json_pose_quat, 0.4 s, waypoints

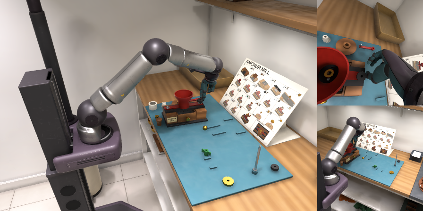R 633 177 106, -18 -7 -98, 41 90 -14, 23, tips 13 32 122, 24 70 125, 6 70 125, -10 40 65, -21 39 59. Base. Camera 113 -862 748, 22 83 -51, 96 -28 -5
{"arm": {"position": [0.633, 0.177, 0.106], "rotation": [0.081, -0.213, -0.972, 0.054], "gripper": 0.023, "thumb": [0.013, 0.032, 0.122], "index": [0.024, 0.070, 0.125], "middle": [0.006, 0.070, 0.125], "ring": [-0.010, 0.040, 0.065], "little": [-0.021, 0.039, 0.059]}, "base": [0.000, 0.000, 0.000]}

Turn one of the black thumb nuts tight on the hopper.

{"arm": {"position": [0.610, 0.163, 0.106], "rotation": [0.082, -0.213, -0.972, 0.053], "gripper": 0.036, "thumb": [0.012, 0.019, 0.124], "middle": [0.006, 0.071, 0.125], "little": [-0.021, 0.039, 0.060]}}
